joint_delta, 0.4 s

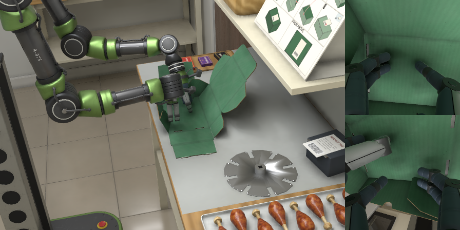R joints -6 4 88 61 -80 97, 497 -27 49, 5 37 -93, -9 -92 -37, 54, tips 0 -36 145, 12 35 147, -12 34 147. L joints -15 13 78 36 -75 92, 569 41 21, 22 3 -98, -5 -100 -4, 44, tips 0 32 145, 12 -30 147, -12 -29 146. Torso joints 747. Base. Camera 288 -1529 996, 11 84 -54, 98 -18 -7

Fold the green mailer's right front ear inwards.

R571496526496491523501t500500500i500500500m500501500 L496503471495521492520t500515502i500500500m500492502 T499 B500500500
